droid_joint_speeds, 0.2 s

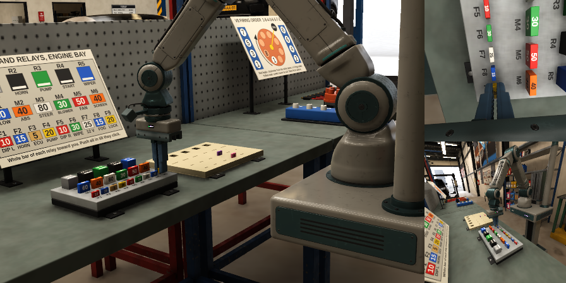R joints -11 33 8 108 -7 40 -66, 524 142 907, -1 0 -100, 100 -2 -1, 4. Torso joints 525. Base. Camera -342 1062 1247, 59 -78 -22, -80 -60 -4

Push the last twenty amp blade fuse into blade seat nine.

[0.00, 0.04, 0.00, 0.00, -0.01, -0.04, 0.01, 0.98, -0.001, 0.000, 0.000, 0.00]
